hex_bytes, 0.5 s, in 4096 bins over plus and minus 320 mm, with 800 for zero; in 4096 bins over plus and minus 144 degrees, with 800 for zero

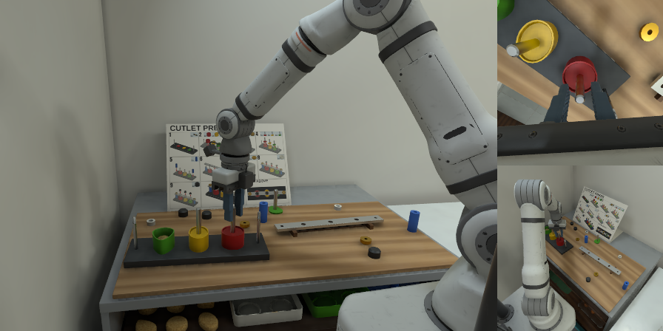R -27 352 765, 0 100 0, 60 0 80, 29. Base. Camera 469, 1 29 96, 100 -3 0

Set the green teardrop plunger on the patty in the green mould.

8028077338017FF807BD9800800800
